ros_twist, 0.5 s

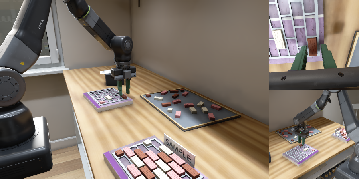R 521 127 51, 0 0 -100, 100 9 0, 28. Base. Camera 191 -702 370, 40 86 -32, 90 -43 -2

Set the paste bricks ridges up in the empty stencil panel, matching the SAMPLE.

twist: {linear: {x: 0.174, y: -0.010, z: 0.036}, angular: {x: -0.07, y: -0.11, z: 0.57}}
gripper: {position: 0.028}
cmd_vel: {linear: {x: 0.000, y: 0.000}, angular: {z: 0.000}}
